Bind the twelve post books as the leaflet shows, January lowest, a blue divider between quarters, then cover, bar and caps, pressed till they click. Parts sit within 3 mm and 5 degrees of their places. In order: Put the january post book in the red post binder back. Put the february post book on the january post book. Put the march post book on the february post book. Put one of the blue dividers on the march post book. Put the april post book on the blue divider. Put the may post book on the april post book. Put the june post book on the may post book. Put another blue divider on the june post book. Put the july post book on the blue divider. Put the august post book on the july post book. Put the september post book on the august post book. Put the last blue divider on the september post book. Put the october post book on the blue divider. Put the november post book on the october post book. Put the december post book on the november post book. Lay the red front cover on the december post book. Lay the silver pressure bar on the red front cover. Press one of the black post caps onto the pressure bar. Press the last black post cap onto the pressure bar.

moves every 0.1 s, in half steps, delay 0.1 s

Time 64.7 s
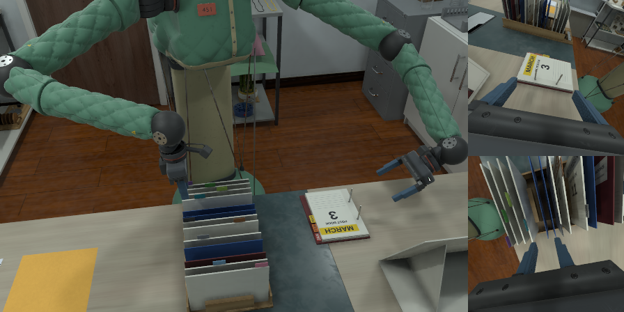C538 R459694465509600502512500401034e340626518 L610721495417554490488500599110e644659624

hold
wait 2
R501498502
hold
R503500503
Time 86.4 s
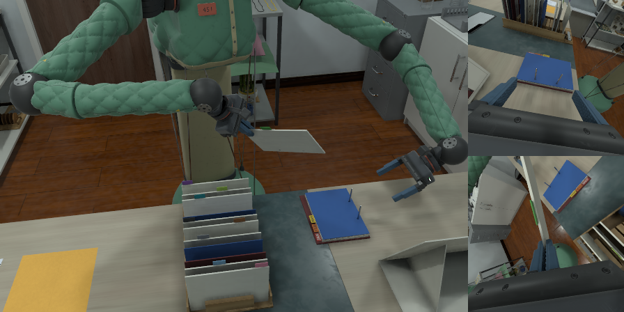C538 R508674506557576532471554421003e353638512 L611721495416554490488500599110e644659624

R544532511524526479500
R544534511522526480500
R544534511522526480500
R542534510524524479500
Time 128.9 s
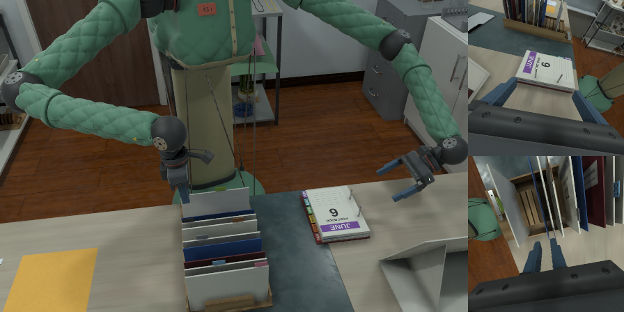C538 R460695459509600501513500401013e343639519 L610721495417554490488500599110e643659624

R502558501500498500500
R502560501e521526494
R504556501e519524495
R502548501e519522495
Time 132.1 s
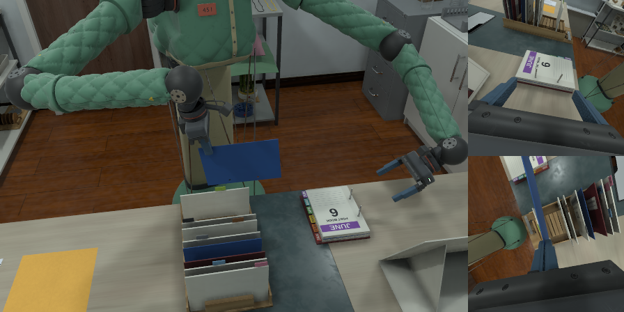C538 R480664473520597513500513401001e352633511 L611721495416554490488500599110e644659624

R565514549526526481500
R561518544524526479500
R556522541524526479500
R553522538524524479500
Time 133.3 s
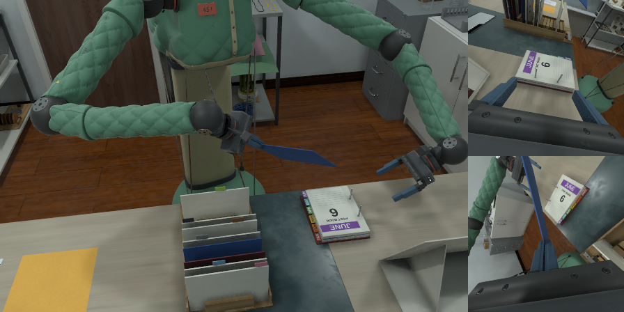C538 R515679495568566532468566432001e358660518 L611721495416554490488500599110e644659624

R542534526524524479500
R542538524524526481500
R543538524524526481500
R541542522524526479500
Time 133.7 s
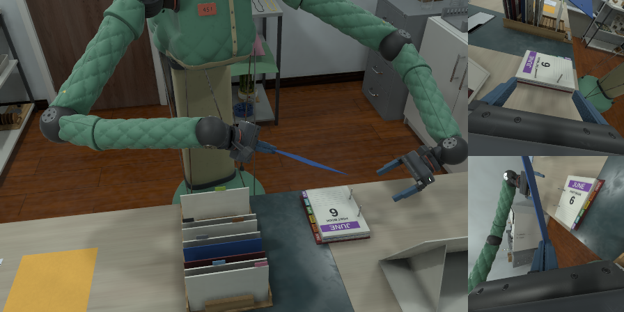C538 R524686500582550529467581452001e359671523 L611721495416554490488500599110e644659624

R543544522524526479500
R543548522524526481500e528564534
R547554523524526481500e532568537
R549562522522526482500e540574543
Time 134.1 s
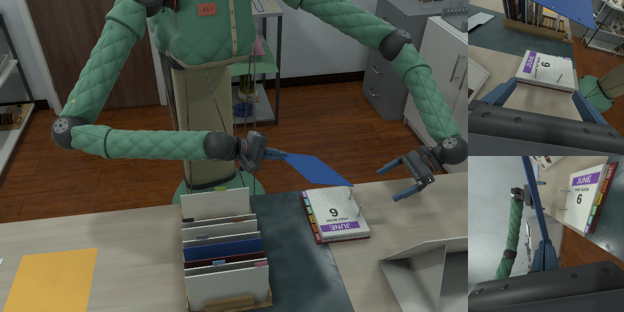C538 R534696504592534520472592473001e362684531 L611721495416554490488500599110e644659624

R556572525522524482500e551586553
R556574525520522482500e557582553
R553574521515518486500
R546562517510512491500
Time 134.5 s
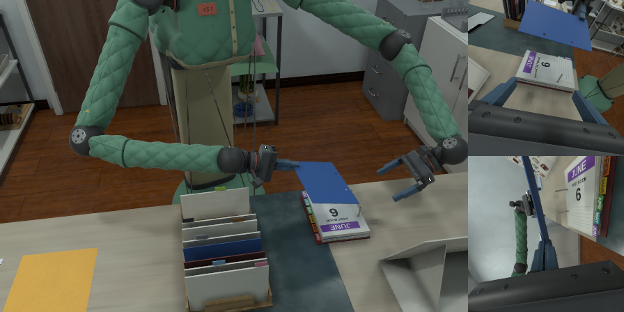C538 R545711509598520508481598492001e370699541 L611721495416554490488500599110e643659624

R538552513
R525534508501504498500
R514518505
R505506505
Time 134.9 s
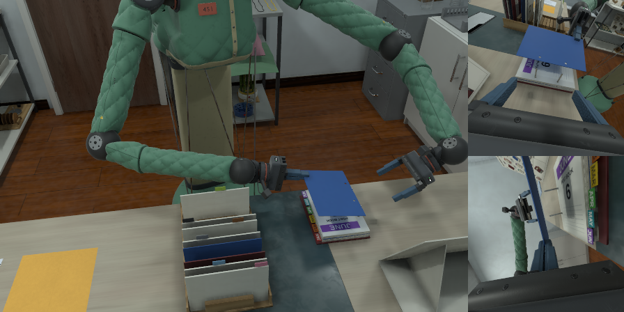C538 R554722511599515503485599498001e378709548 L611721495416554490488500599110e643659624

R501500502500500500500
hold
hold
hold
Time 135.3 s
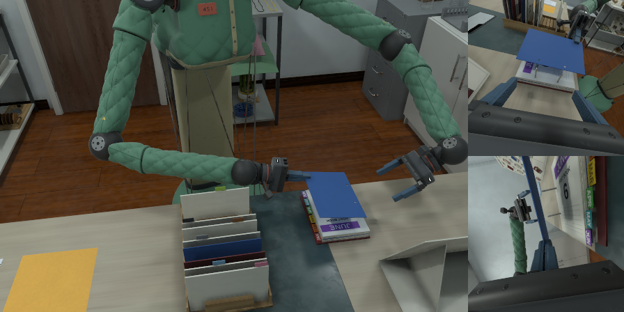C538 R555723511599515503485599498001e379710548 L611721495416554490488500599110e643659624

hold
hold
R498496501
hold
R496496501
R496496501
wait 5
R506498500
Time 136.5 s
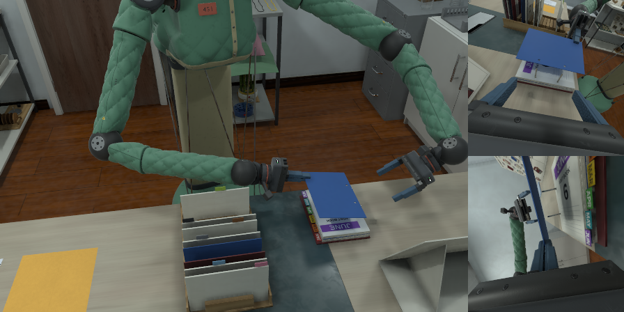C538 R554723511599515503485599498001e379710548 L611721495416554490488500599110e643659624

R515498500
R521502503
R523506502500498500500
R515508502
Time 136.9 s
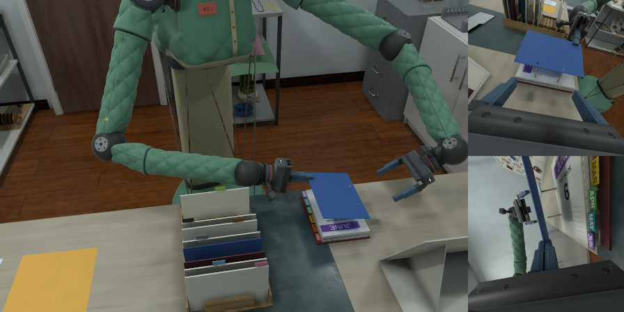C538 R558724511599515503485599498001e382710548 L611721495416554490488500599110e643659624

R504510501
R498514501
R498516501
R498522501
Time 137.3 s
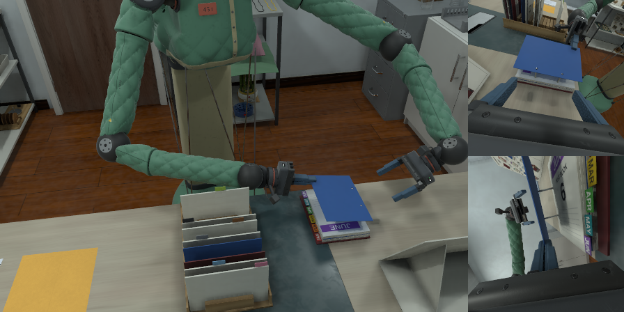C538 R559727511599515504485599498001e385712550 L611721495416554490488500599110e643659624

R499532502
R499534502e522520519
R499534502
R500522500
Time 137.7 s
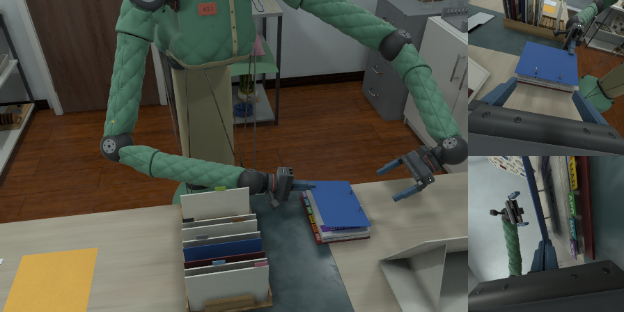C538 R559734511599515504485599498001e387716554 L611721495416554490488500599110e643659624

R498512501
hold
R499500502
hold
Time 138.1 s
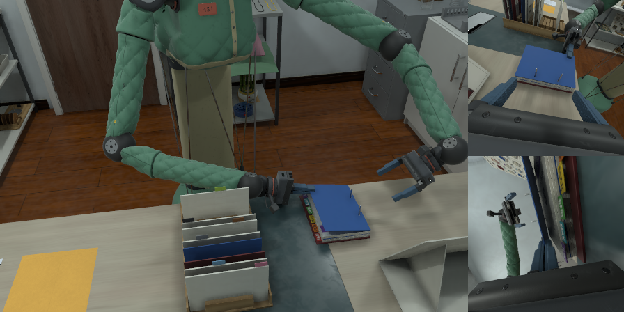C538 R559737511599515504485599498001e388718556 L611721495416554490488500599110e643659624

hold
R498496501500500500515
hold
hold
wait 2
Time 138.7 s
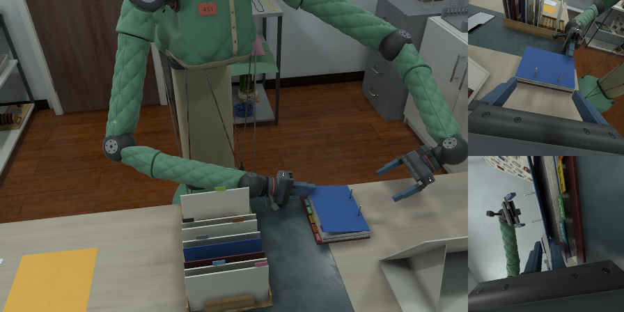C538 R559737511599515504485599498016e388718556 L611721495416554490488500599110e643659624

R488496501
R475496500
R459496501
R448496499
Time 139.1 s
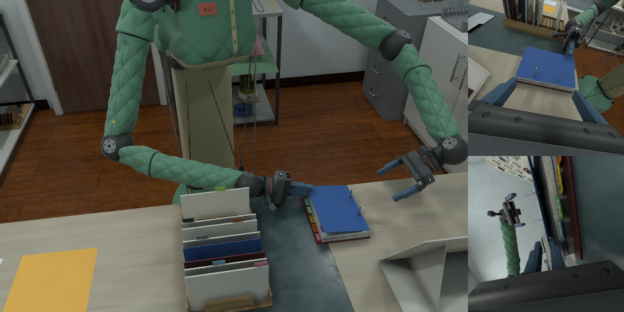C538 R556737511599515504485599498016e386718557 L611721495416554490488500599110e643659624

R440492499
R435484498498498501500
R428462500496496501500
R423440499493494504500e431454473
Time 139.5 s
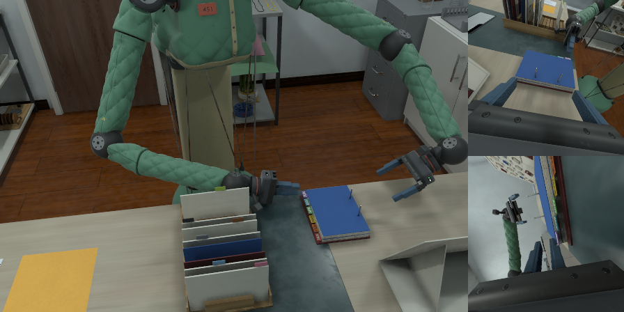C538 R544735511599516504484599497016e376716560 L611721496416554490488500599110e643659624

R421426498489490507500e426434455
R422418494486486510500
R423416491483482513500
R427418488481478515500
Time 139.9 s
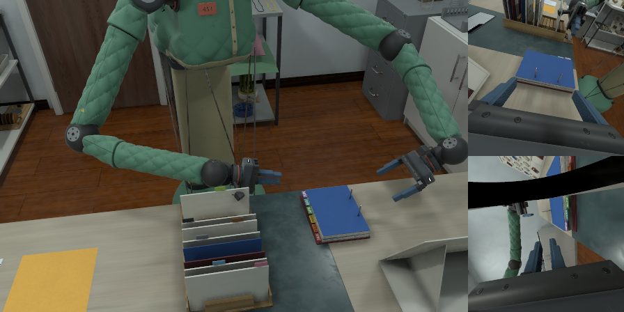C538 R528721510597522510479597488016e359703553 L611721495416554490488500599110e643659624

R429418483480476518500
R433422480478474518500
R438428477476474519500
R441434472476474519500
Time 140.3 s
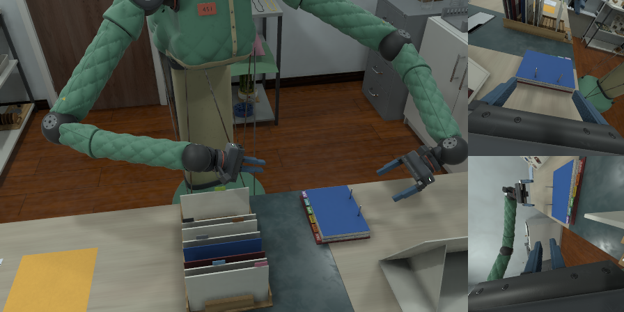C538 R514705506591536521471591470016e348687543 L611721495416554490488500599110e643659624

R444438469476474519500
R446442467475474517500
R449446464476474519500
R451450461476474519500e510448458
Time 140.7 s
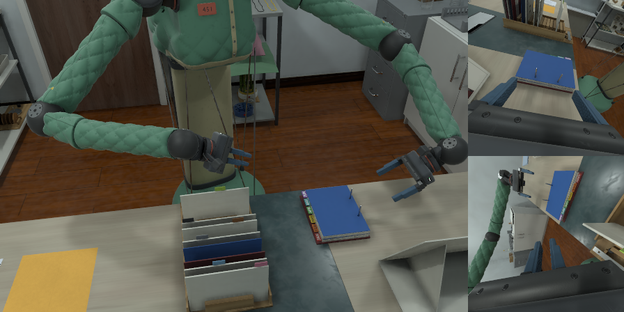C538 R503693499581551529467580450016e343673536 L611721495416554490488500599110e643659624

R453452456476474519500e514450457
R455456454476474519500e516456461
R456462452478476518500e523464463
R455462446476476519500e525464462
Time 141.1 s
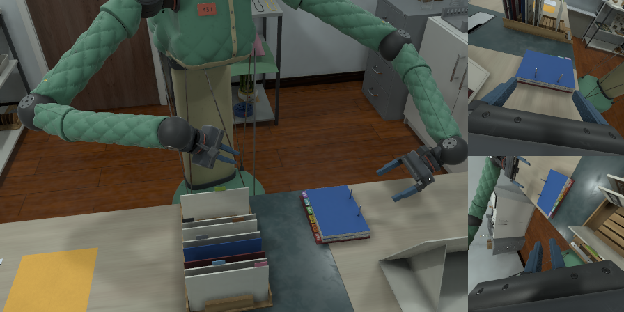C538 R493684490567566532469565431016e343662529 L610721495416554490488500599110e643659624

R458470443476476519500e530468463
R461472440476476519500e533468462
R462474434476474519500
R461478430476474519500
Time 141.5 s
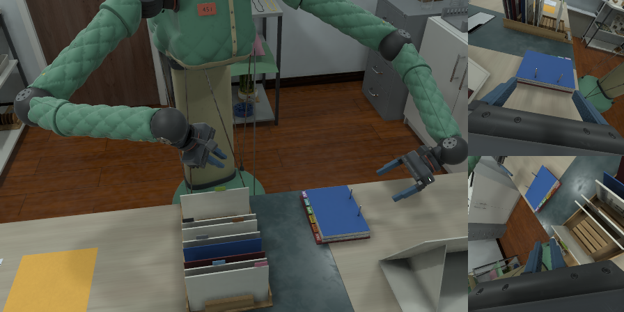C538 R485679477553579530474549417016e346654523 L610721495417554490488500599110e643659624

R464484427476476519500
R467488422476476519500
R468494417475476521500
R468498411475476521500
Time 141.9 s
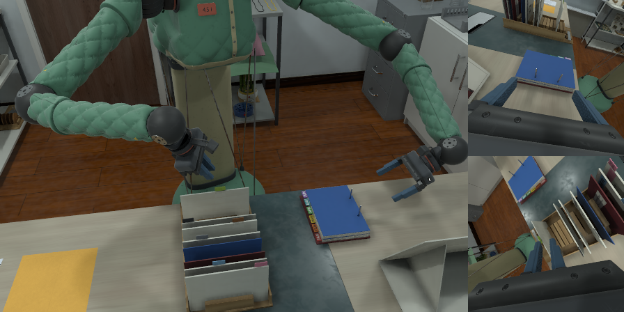C538 R478676461537590524485531406016e351648517 L610721495417554490488500599110e644659624

R471504406476476519500
R474510399476476519500
R476518393475476517500e559480466
R477528390477478516500
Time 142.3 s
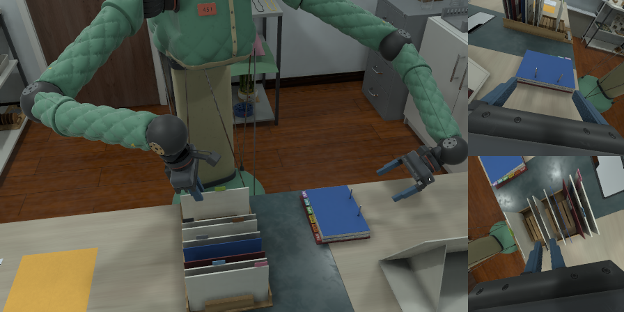C538 R472678441521597514499515401016e359643511 L610721495417554490488500599110e644659624

R480536392479482514500
R486542400482486511500
R487546412488490509500
R490544430491494506500
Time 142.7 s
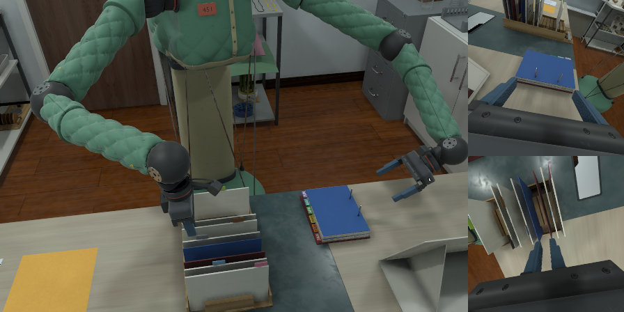C538 R468686419511599504511503401016e369641506 L611721495417554490488500599110e644659624

R494538452
R494530469496498501500
R498520484
R498512494
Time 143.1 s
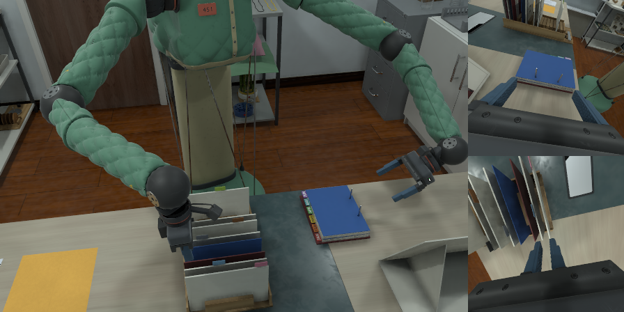C538 R467693410509600502513501401016e376642504 L610721495416554490488500599110e644659624

R498504499
hold
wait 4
R501496504
hold
